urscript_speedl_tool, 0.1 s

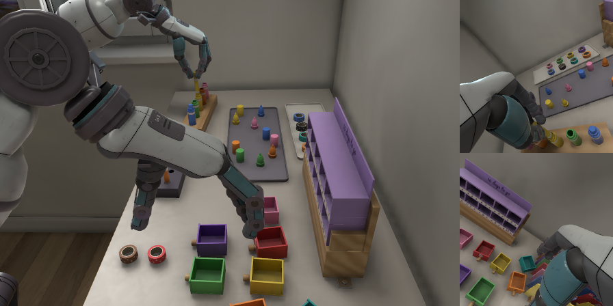R -60 326 345, 0 100 0, 100 0 -2, 119, tips 21 -14 152, 30 130 154, 6 130 155. L -125 391 1051, 4 100 1, -98 4 -19, 2, tips 21 -46 154, 34 -67 154, 9 -70 155. Base. Camera 554, -2 55 84, 100 4 0

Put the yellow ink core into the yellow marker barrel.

speedl(in_tool([0.000, 0.000, 0.000, 0.00, 0.00, 0.00]), a=5) # right
rq_move(0) # right
set_thumb([0.000, 0.000, 0.000]) # right
set_index([0.000, 0.000, 0.000]) # right
set_middle([0.000, 0.000, 0.000]) # right
speedl(in_tool([0.002, -0.005, 0.119, -0.04, 0.01, 0.00]), a=5) # left
rq_move(255) # left
set_thumb([0.000, 0.000, 0.000]) # left
set_index([0.000, 0.000, 0.000]) # left
set_middle([0.000, 0.000, 0.000]) # left
set_base([0.000, 0.000, 0.00])
